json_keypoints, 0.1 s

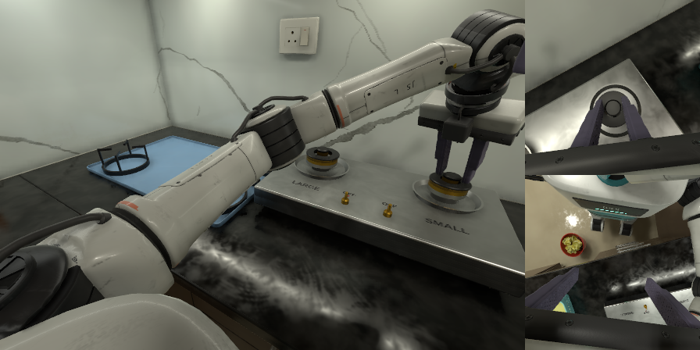R 304 27 353, 0 0 -100, 0 100 0, 128. L 685 184 132, 49 0 -87, 0 -100 0, 35. Base. Head 54 29. Camera 124 73 353, 52 71 -48, 81 -59 0
{"right": {"points": [304.0, 26.3, 473.2, 304.1, -47.3, 352.9, 304.3, 100.7, 353.4]}, "left": {"points": [626.6, 183.9, 236.7, 684.9, 156.2, 131.8, 685.1, 211.2, 131.8]}, "base": [0.0, 0.0, 0.000], "head": [0.938, 0.501]}

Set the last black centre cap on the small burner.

{"right": {"points": [303.9, 26.4, 473.2, 303.9, -47.2, 353.0, 304.2, 100.8, 353.5]}, "left": {"points": [626.5, 183.9, 237.7, 684.8, 152.0, 132.9, 685.0, 215.4, 132.9]}, "head": [0.936, 0.501]}
